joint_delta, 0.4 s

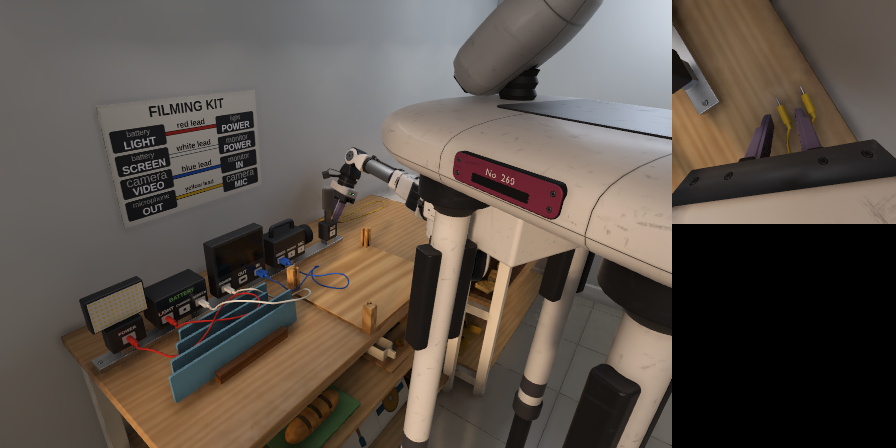R joints 32 85 -76 43 101 -93 -84, 913 -42 31, -4 43 -90, 100 9 0, 31. Torso joints 549. Base. Camera -280 520 606, 82 -40 -42, -43 -90 1

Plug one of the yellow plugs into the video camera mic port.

R499485499497489511492500 B500500500
